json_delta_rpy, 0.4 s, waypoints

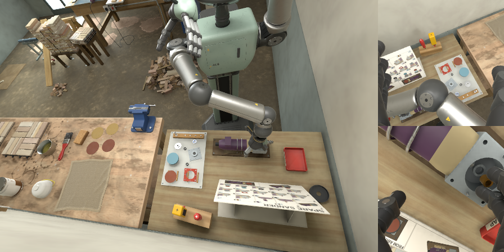R 528 80 89, 1 -7 -100, -49 87 -7, 88, tips 0 -55 145, 23 62 147, 0 51 147, -23 102 130. L 388 -186 707, 69 -38 -61, -58 -80 -15, 126, tips 0 76 145, 23 -74 147, 0 -74 147, -23 -74 147. Base. Camera 901 -93 1087, -50 -15 -85, 5 98 -21

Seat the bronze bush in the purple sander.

{"right": {"position": {"x": -0.6, "y": 0.7, "z": -22.4}, "rotation": {"roll": -1.9, "pitch": 0.8, "yaw": -0.1}, "grip": 0.71, "thumb": {"thumb_x": 0.0, "thumb_y": -0.6, "thumb_z": -0.2}, "index": {"index_x": 0.0, "index_y": -1.8, "index_z": 0.4}, "middle": {"middle_x": 0.0, "middle_y": 1.5, "middle_z": -0.1}, "ring": {"ring_x": 0.0, "ring_y": 0.6, "ring_z": -0.5}}, "left": {"position": {"x": 0.3, "y": -0.2, "z": 0.0}, "rotation": {"roll": -0.1, "pitch": 0.0, "yaw": 0.0}}, "base": {"forward": -0.1, "left": -0.1, "turn_left": 0.0}}
